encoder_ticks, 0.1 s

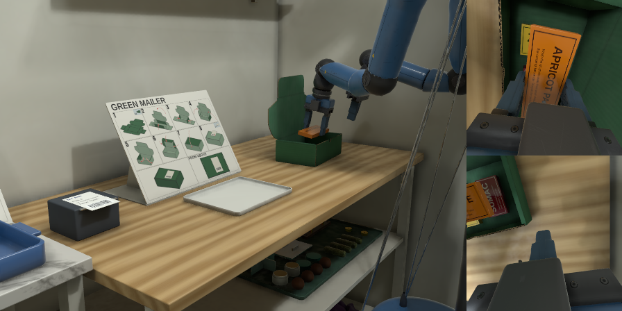R joints -3 -11 119 -1 -93 3, 416 -200 962, 26 0 -97, 0 -100 0, 0. L joints -35 15 83 -6 -90 127, 488 -37 928, 17 1 -99, 98 6 17, 56. Torso joints 816. Base. Camera -331 1520 1255, 59 -77 -24, -79 -61 0
2012,1919,3401,2038,994,2081,0,1653,2220,2993,1979,1019,3498,56,816,0,0,2048

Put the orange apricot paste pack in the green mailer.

2013,1919,3400,2039,994,2080,0,1660,2235,2963,1992,1018,3496,44,816,0,0,2048
